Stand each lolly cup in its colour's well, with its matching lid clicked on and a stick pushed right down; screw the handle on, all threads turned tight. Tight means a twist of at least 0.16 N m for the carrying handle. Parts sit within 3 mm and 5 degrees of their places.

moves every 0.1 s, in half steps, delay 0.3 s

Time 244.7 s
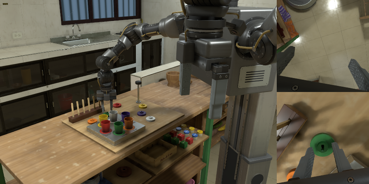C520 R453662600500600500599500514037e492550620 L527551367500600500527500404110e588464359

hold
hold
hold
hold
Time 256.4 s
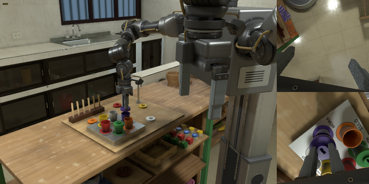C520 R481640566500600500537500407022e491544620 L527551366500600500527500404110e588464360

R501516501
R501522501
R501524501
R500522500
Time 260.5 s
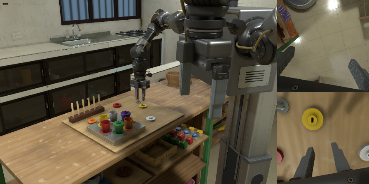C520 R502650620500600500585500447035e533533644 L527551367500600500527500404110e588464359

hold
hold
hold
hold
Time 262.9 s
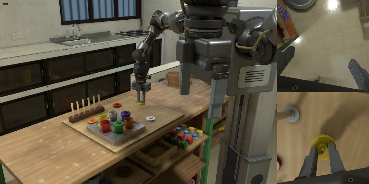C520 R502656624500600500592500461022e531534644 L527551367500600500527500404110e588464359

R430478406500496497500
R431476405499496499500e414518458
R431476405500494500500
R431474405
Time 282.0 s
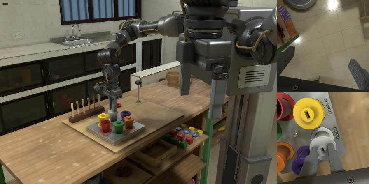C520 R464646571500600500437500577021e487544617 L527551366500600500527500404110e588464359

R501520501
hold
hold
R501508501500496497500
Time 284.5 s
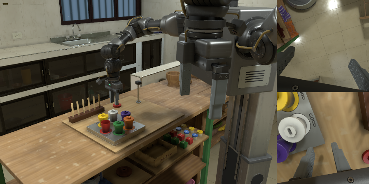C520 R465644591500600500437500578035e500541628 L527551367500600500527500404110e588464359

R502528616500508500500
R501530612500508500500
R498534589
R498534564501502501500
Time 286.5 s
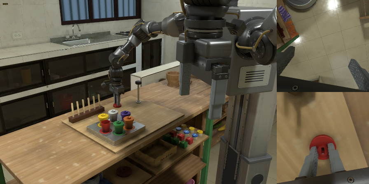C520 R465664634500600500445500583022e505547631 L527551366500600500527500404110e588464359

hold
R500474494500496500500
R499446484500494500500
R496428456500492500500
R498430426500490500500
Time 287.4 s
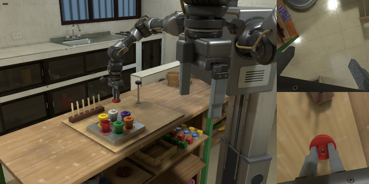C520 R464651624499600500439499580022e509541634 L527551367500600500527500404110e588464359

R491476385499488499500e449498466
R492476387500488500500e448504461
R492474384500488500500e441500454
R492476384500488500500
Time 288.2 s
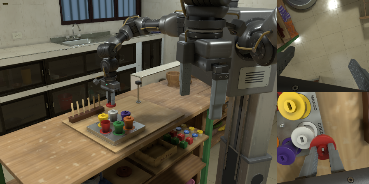C520 R460640579499600500427499568022e493540622 L527551366500600500527500404110e588464360

R491484385500488500500
R492498392500488500500
R496518417500492500500
R498532449500494500500
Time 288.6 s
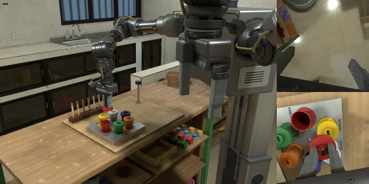C520 R458635556499600500421499562022e480540609 L527551367500600500527500404110e588464360

R499528479
hold
hold
hold
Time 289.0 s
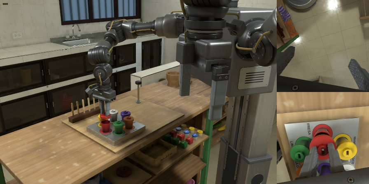C520 R457639541500600501418500557022e471543594 L527551366500600500527500404110e588464360

hold
R500508500
R500516503
R500522503
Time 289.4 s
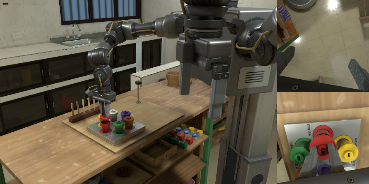C520 R457640541500600500418500557022e471544593 L527551367500600500527500404110e588464360

R501524501
R500524500
R500522500
R500518500
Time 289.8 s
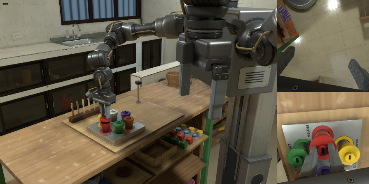C520 R457642541500600500418500557022e471546593 L527551366500600500527500404110e588464360

R501518499e499504493
R500516500
R501520501
hold
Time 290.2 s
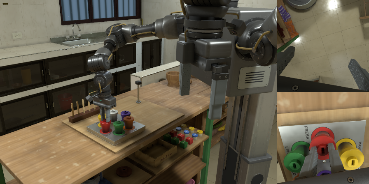C520 R457647541500600500418500557022e471548592 L527551366500600500527500404110e588464360

hold
hold
R500508503499502499500
R500498503499506499510
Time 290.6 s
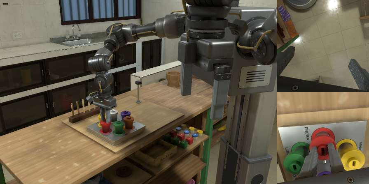C520 R457648541499600500418499557021e471548592 L527551366500600500527500404110e588464359

R500496503
R500496500501504499500
R501496499
R501496499
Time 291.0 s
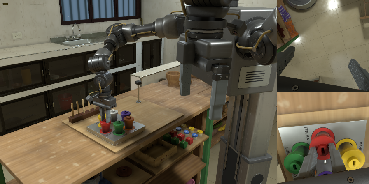C520 R457648541500600500419500558025e471548592 L527551366500600500527500404110e588464359

hold
hold
hold
hold
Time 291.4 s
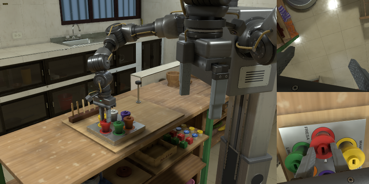C520 R457647541500600500420500560031e471548592 L527551366500600500527500404110e588464359

hold
hold
R499474504
R496450516500502500496
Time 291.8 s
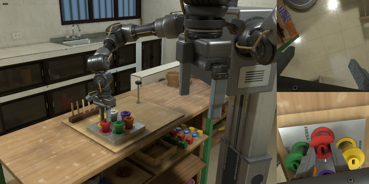C520 R457647541500600500420500560031e471548592 L527551367500600500527500404110e588464359

R488442545
R482452579500504500493
R477468602500506500500
R474482613500506500497
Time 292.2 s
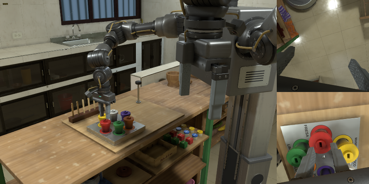C520 R457641543500600500420500560028e471545594 L527551366500600500527500404110e588464359

R472492614500506500500
R471494616500506500497
R471494613500506500500e541484550
R472494612500506500500
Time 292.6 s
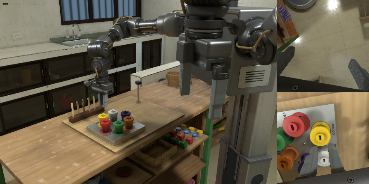C520 R452635563500600500422500563021e479539608 L527551367500600500527500404110e588464359

R472494612500506500500
R472494614501506501500
R471496616501506501500
R474500610
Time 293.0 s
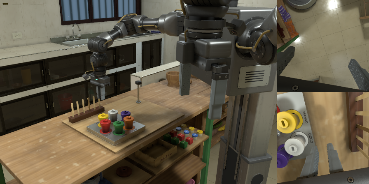C520 R447634586500600499425501566018e488537618 L527551366500600500527500404110e588464359

R478508592500504500500
R484514566
R490512535
hold
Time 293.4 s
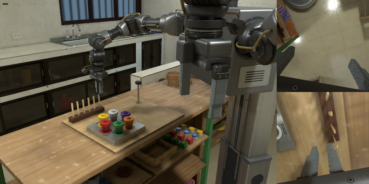C520 R441633608500600500427500568018e493536623 L527551367500600500527500404110e588464359

R500500500
hold
hold
R497504497
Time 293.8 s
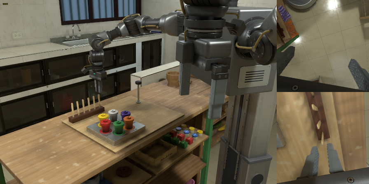C520 R440635615500600499428500569018e493537623 L527551367500600500527500404110e588464359

R493510493
R494528494
R499544496
R500548500
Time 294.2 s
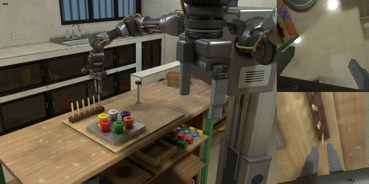C520 R440635615500600500428500569018e493537623 L527551366500600500527500404110e588464359

R500540500501500501482
R500524500
hold
R500502500500500500500
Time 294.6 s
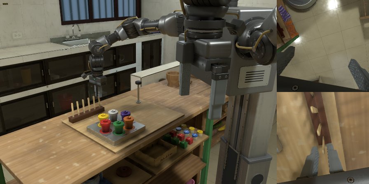C520 R439644614500600500428500569018e491541621 L527551366500600500527500404110e588464359

hold
hold
hold
hold
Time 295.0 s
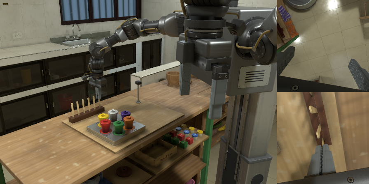C520 R439646614500600500428500569002e490543620 L527551366500600500527500404110e588464359

hold
R500470500
R501436496
R510410479e521452524
R523408455e522454523
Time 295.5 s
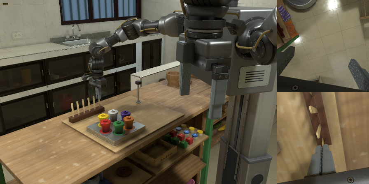C520 R439645614500600500428500569002e490543620 L527551366500600500527500404110e588464359

R537424427500500500500e520466520
R546450404497500500500e510480513
R550472391
R552482387497500500500
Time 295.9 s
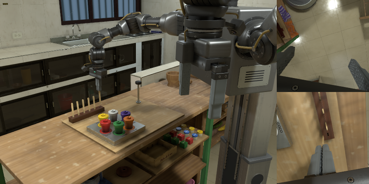C520 R441629608499600500428499569002e494535624 L527551367500600500527500404110e588464359

R552488384
R553488386
R555488384497500500500e459496464
R553486386e452484454
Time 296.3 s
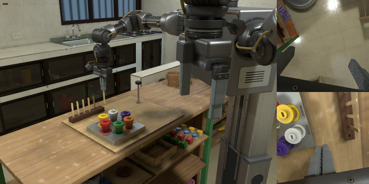C520 R450623590498600499428499569002e495532625 L527551366500600500527500404110e588464360

R553486386497500500500e445476442 Le499498496
R553488386e438468429
R552492387497500500500e437474416
R550496391
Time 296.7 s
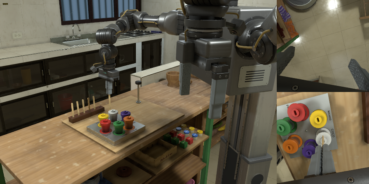C520 R462620564497600498428499569002e488531618 L527551367500600500527500404110e588464359

R542512411
R530526439
R517522469499500501500
hold
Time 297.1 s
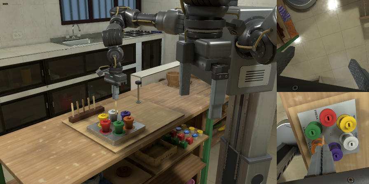C520 R471619542497600497428500569002e475526602 L527551366500600500527500404110e588464359

hold
R500500503
hold
R499502499
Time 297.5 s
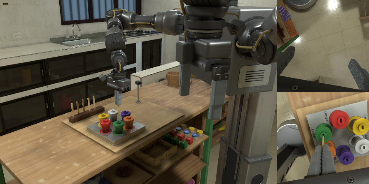C520 R474622536496600497428499569002e470529593 L527551366500600500527500404110e588464359

R497502500
R497506500500500497500
R499510501
R500516503
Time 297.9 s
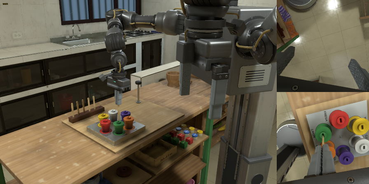C520 R474623536496600497428500569002e470530594 L527551366500600500527500404110e588464359

R501522501
R500540500
R500566500
R500580500
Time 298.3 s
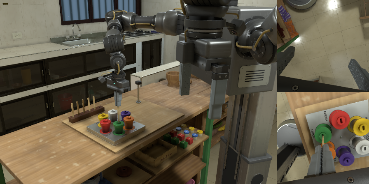C520 R474624537498600497428500569002e470531594 L527551367500600500527500404110e588464359

R500574500
R500556500
R501534501e500518494
R500514500499500501512
